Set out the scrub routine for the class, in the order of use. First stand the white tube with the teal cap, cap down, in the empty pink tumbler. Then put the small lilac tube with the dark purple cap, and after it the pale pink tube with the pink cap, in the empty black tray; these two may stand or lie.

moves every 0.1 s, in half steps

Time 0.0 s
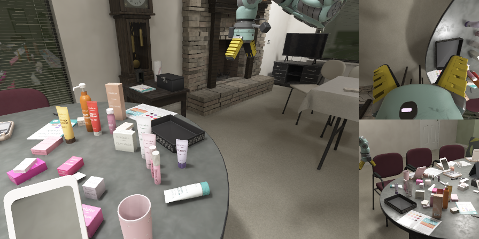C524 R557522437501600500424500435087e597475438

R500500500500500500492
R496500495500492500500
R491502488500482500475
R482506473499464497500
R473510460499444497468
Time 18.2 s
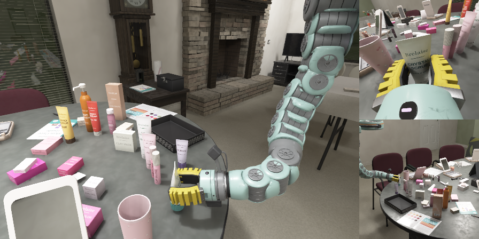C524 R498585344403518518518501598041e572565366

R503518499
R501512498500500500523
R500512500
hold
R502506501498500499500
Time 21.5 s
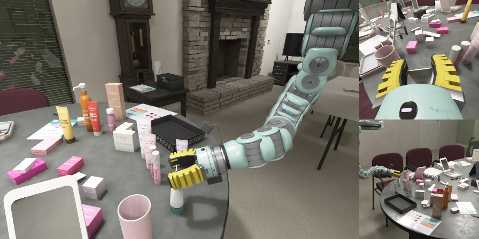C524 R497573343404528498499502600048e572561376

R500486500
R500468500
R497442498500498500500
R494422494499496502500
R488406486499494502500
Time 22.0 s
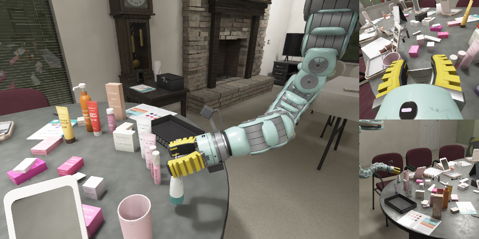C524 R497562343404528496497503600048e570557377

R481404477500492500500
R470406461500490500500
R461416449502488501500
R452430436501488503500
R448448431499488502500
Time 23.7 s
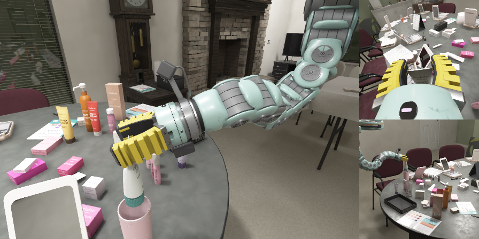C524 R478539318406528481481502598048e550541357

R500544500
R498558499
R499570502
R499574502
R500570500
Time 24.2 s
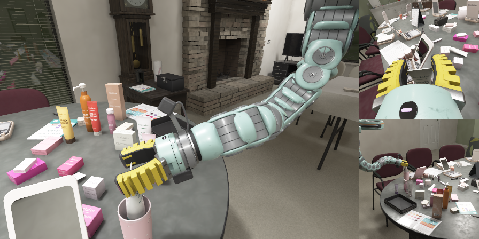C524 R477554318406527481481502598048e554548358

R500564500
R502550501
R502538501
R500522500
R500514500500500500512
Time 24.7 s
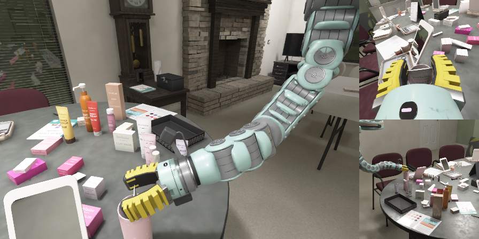C524 R478566318406528481481502598048e556552357

hold
R501502498
hold
hold
hold
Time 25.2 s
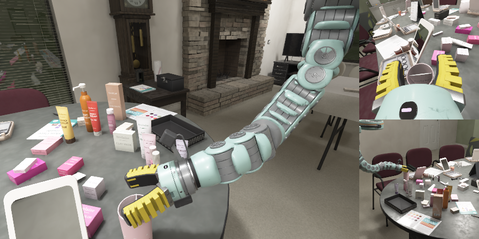C524 R478568318406527481481502598062e556553357

hold
hold
R501488503501500498496
R502474508500500496500
R507468527499504490500
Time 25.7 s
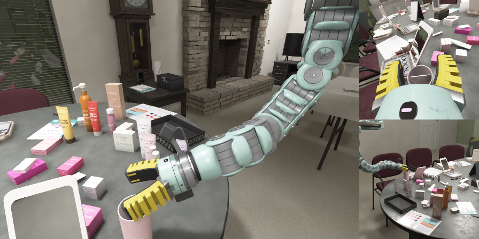C524 R478565319406529481481503598062e555552358

R514472550499508483500
R523488574499510474466e502494550
R529502592501512468500e504494556
R532510601501514463500
R534512602499516462500
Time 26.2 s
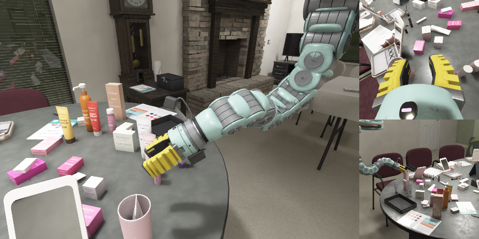C524 R486562341416554490493507599036e556550372

R534512602499516462500
R536514603502516462500
R535514605502516462500
R533512604502518462500e494488536
R533510604502518462500e490484540
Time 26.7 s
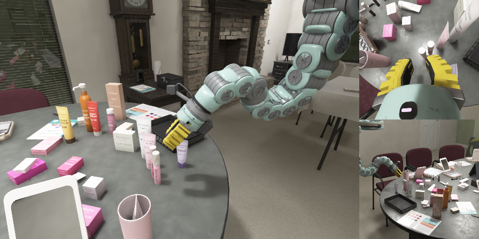C524 R495564365435576500507507599027e556546385

R534510600504518463500e481472563
R528512589503516467500e479462585
R526516577502516473500e484460584
R523518558502512478500e494468564
R515516537501508487500e499482537
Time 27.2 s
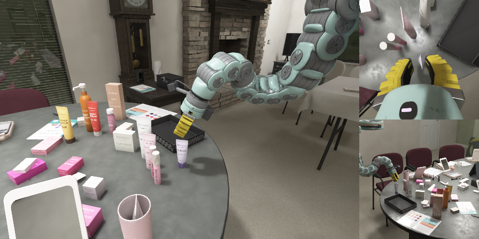C524 R502568387459591508521501598027e553538404

R508512519500504493500e501494517
R503508507500502496500
R501502503
hold
hold
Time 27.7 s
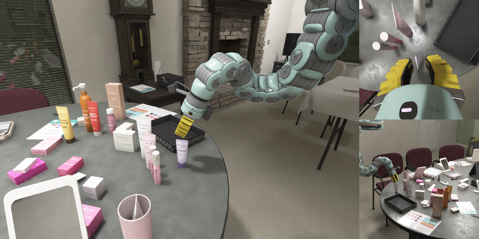C524 R503569389461592509523500597027e553537406

R499510497
R496520495e503502502
R495536492499502502500e506504506
R495546492
R499550497501500503500
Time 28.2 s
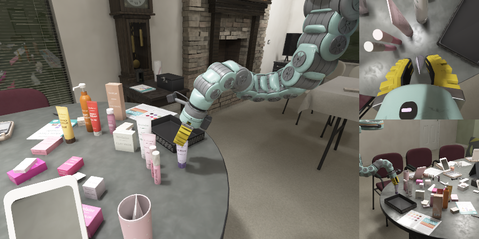C524 R502577388461592509524500597027e554539406

R500546500
R500534500
R500520500
hold
R501502498
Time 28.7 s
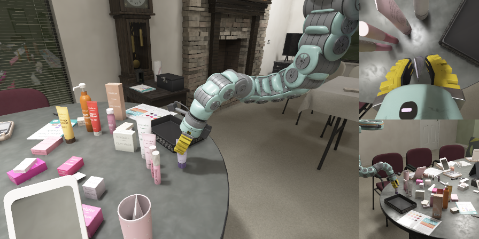C524 R502584388460591510523500597027e556542406

R500500500500500500472
hold
R500500500
hold
hold
hold
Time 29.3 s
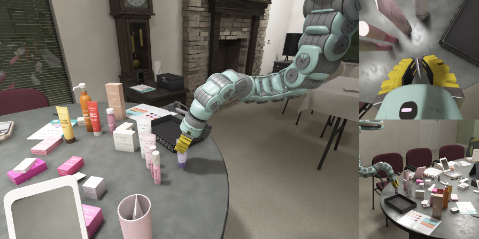C524 R502584388460591510523500597012e556542406

hold
hold
hold
hold
R500488500
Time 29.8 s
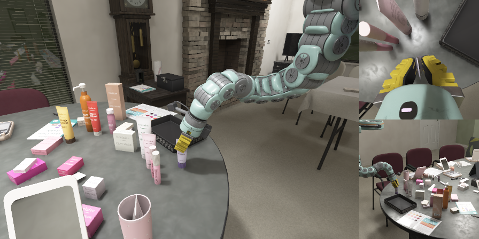C524 R502584388460591510523500597009e556542406

R501472503
R496450514500502500500
R491438530500506500500e485458526
R487442553500510500500e486452538
R486456578499514497500
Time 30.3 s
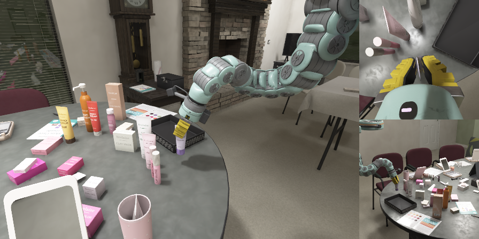C524 R501572394460591511527500596008e554534411

R484468596499516497500
R482476604500518500500
R480484607502518501500
R482492608502518501500
R480498607502518501500
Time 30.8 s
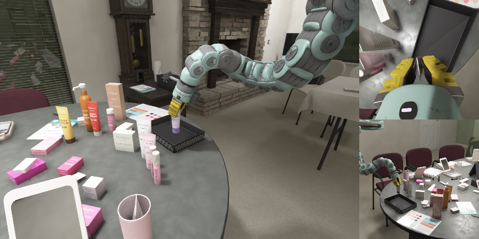C524 R496567421464592516542500591008e553528422

R481506605502518501500e490504520
R482516599502516501500
R485530587503514502500
R490544564503512502500
R493554538503508502500
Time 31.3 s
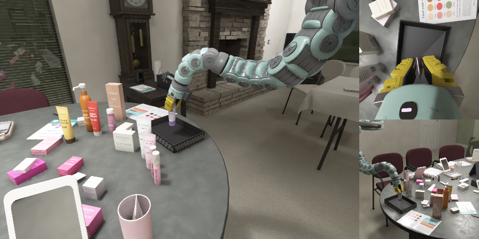C524 R491573445466592521554501584008e548530425

R497554517
R500546504
R501530498
R498514496500500500524
R498504499500500500500
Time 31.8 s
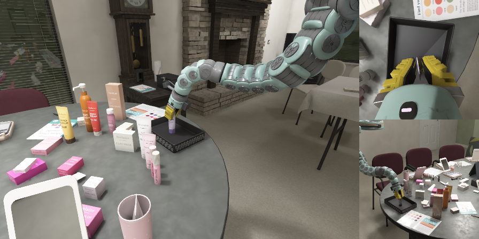C524 R491583447466591523556500583008e548535422

hold
hold
R500502500
hold
hold
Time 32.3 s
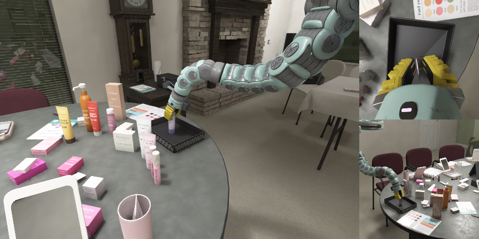C524 R491583447466591523556500583014e547535422

hold
hold
hold
hold
hold
R500486500
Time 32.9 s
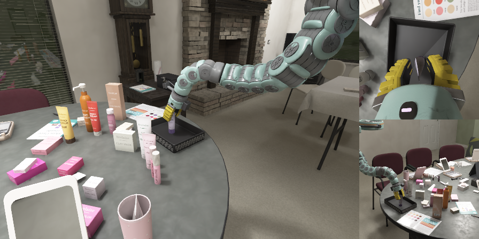C524 R491583447466591523556500583031e547535422

R501470498
R497450493
R492434481498502499504
R487428460496504495500
R482428440494504494509
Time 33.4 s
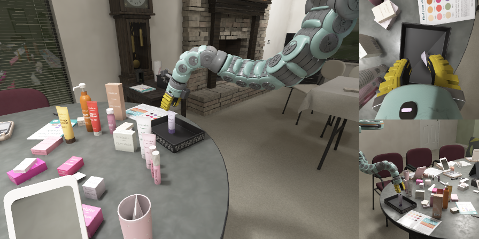C524 R489567441468592522557500582040e546529423

R480438425492506493500
R476446416493506491500
R475462406493506491500
R474478400492506490500e454472433
R474490396492506490500e459472424
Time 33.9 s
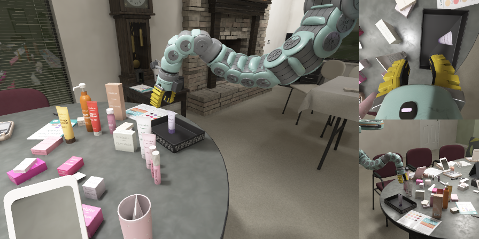C524 R483557417476595518562501579042e535521412

R472494395493508491500
R473498393495506492500
R474498396495506492500e468476399
R477502409495506492500e475470401
R485508428497506493500e480480420
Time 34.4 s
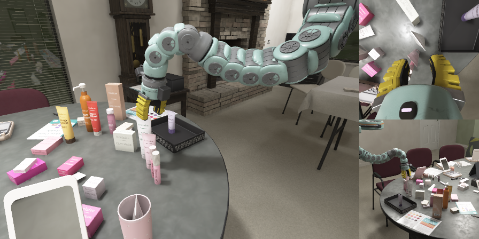C524 R477557392483598514567500575042e526515387

R491510457e489490449
R495512478500500500500e496496472
R498508492500500500500
hold
hold
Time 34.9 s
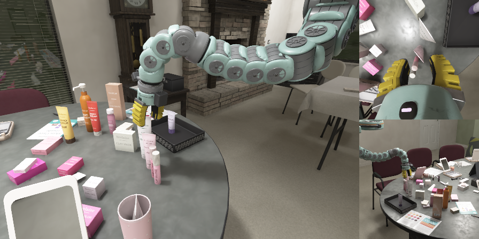C524 R476559387485598514567500574042e524513379

hold
R499514502
R499528502
R500548500
R498562499
